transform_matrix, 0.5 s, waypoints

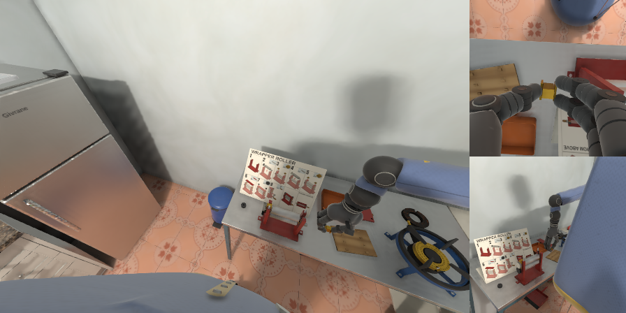R 538 -249 180, 0 0 -100, -2 100 0, 17, tips 0 -20 175, 15 20 177, -15 20 177. Camera 132 23 878, 66 28 -70, 38 -92 -1
matrix: -1.000 -0.023 -0.005 0.538 -0.023 1.000 -0.003 -0.249 0.005 -0.003 -1.000 0.180; gripper: 0.017; thumb: 0.000 -0.020 0.175; index: 0.015 0.020 0.177; middle: -0.015 0.020 0.177

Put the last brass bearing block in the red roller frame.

matrix: -0.997 -0.076 -0.012 0.550 -0.076 0.997 0.005 -0.158 0.012 0.006 -1.000 0.226; gripper: 0.003; thumb: 0.000 0.009 0.161; index: 0.015 -0.004 0.167; middle: -0.015 -0.005 0.167
